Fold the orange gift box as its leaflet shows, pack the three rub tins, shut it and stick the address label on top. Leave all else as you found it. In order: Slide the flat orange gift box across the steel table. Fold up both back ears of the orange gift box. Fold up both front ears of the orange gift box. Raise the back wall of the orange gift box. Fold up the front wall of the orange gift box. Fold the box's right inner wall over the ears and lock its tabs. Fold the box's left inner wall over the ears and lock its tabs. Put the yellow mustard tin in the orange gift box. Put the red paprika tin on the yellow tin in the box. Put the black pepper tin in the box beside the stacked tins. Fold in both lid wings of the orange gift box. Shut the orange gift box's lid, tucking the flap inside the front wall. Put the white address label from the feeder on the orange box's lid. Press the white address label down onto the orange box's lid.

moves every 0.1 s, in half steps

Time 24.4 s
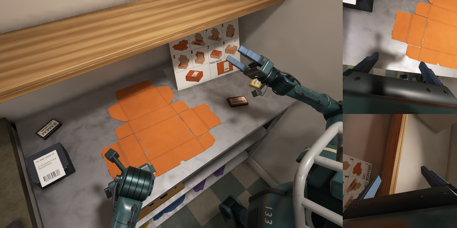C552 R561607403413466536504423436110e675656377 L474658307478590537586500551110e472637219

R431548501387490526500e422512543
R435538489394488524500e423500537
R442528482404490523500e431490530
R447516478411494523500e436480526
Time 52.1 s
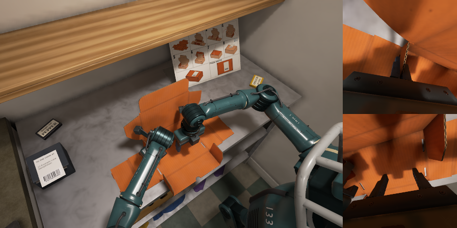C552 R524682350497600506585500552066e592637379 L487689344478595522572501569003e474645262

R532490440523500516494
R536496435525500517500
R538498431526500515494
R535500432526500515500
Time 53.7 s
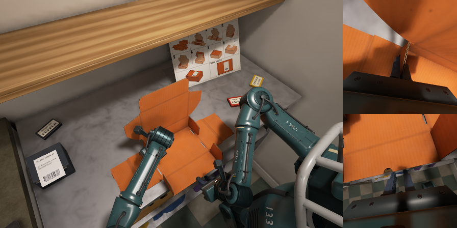C552 R540697321470582549585500553018e576625361 L487689344478595522572501569003e474644262

R499502502500500500494
hold
R499502502500500500496
hold
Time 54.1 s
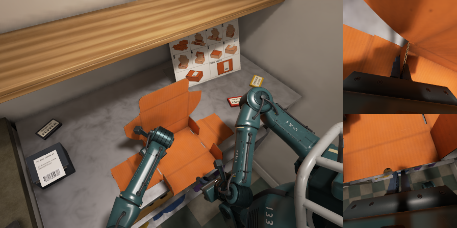C552 R540697321470582549585500553008e576625361 L487689344478595522572501569003e474644262

R498500503498500499497
hold
R498500503500500500500
R500500507500498500500
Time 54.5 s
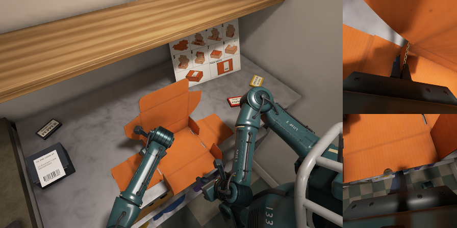C552 R540697321470582549585500553000e576625362 L487689344478595522572501569003e474644262

R501492513
R501480516500498500500
R501468513500498500500
R499458509
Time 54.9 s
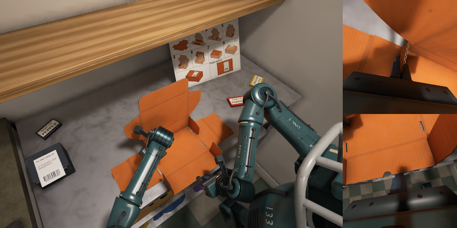C552 R541693323469582548584500554000e579623364 L487689344478595522572500570003e474644262

R494450513
R489448516
R482450526498500499500
R476456535495500497500
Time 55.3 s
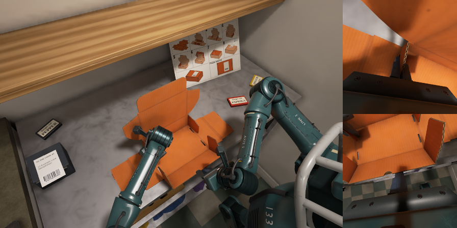C552 R539682326469583547584500554000e585618367 L487688345479595522571499570003e474644262

R473464539492500494500
R472474541488500492500
R474484538488500492500 L504524498501502503500
R478492531490500493500 L508522496507500507500
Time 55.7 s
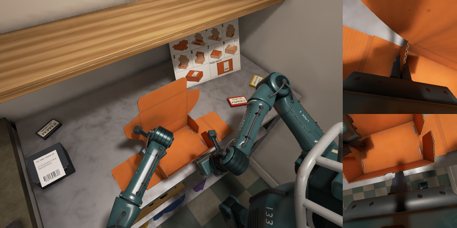C552 R534676333474588541584499555000e591618372 L487689345478595523571500570003e474644262

R485496521 L512520494514500515500
R492498512498502499500 L513520492521500522500
R499500504 L515520493521502519500
R503502502 L511522495514504512500
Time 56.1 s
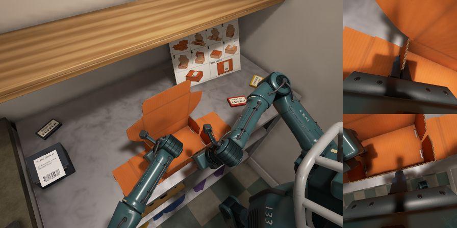C552 R533675336476589538584499554000e592619373 L488688344466588533570500572003e473644259

R522502503e518492510 L507522497507504507500
R550500508499500502500e538490519
R573498521497500501507
R585498542495500497500
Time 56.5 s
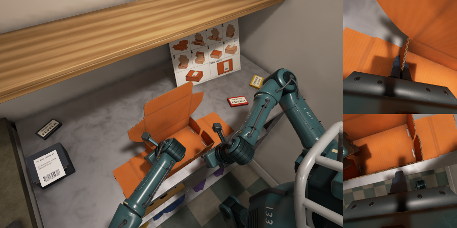C552 R543675338475589538584501554002e600618377 L488688344464586536571500571003e473645258

R585500559489500495515
R576502570480498491500
R558504581472498488518
R538508592470500487500
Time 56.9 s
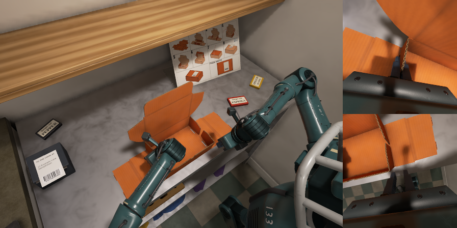C552 R557675350479594528583503555021e627625387 L488688344464586536571500571003e472645258

R525510600470500487520
R520512601470498487500
R519520596472498488516e546526500
R518534583476498488500
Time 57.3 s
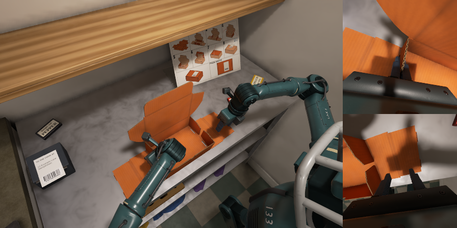C552 R563676371487599505583508555050e642634389 L488688344464586536571500571003e472645258

R514546561483500493500
R510554534491500496500
R504548515
R501532506
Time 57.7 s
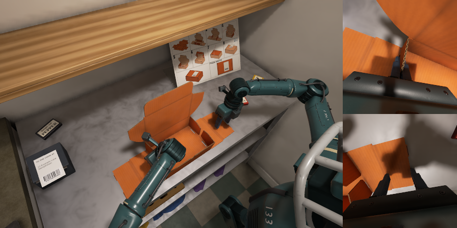C552 R565687382491599494583511554056e645639389 L488688344464586536571500571003e472645258

R499518502
hold
hold
R499498502
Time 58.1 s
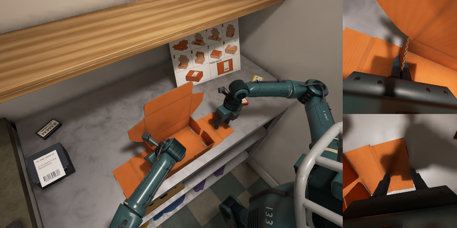C552 R565688382492599495583510554056e645640389 L488688344464586536571500571003e473645258

R499490502
R499484509500498500500
R500484514500496500500
R500500514500496500500
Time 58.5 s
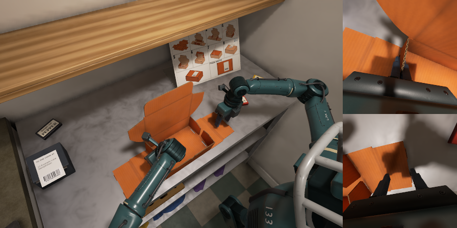C552 R566686384492599494582510556056e645639389 L488688344464586536571500571003e473645258

R500516510500496500500
R501520506
R501516503
hold
